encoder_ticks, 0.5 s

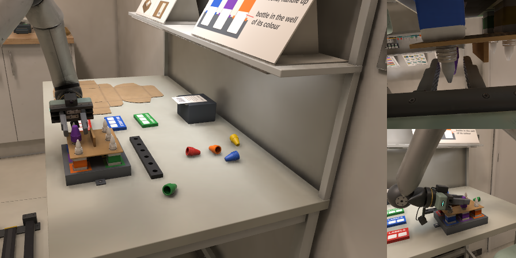R joints -37 42 18 112 -42 105 -8, 335 158 107, 0 -97 -23, 100 0 1, 37. Torso joints 467. Base. Camera 292 -695 465, 37 84 -39, 92 -38 5
1623,2528,2252,3319,1565,3243,1952,37,467,0,0,2048

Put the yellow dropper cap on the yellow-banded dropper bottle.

1763,2343,2274,3369,1504,3001,1837,37,467,0,0,2048
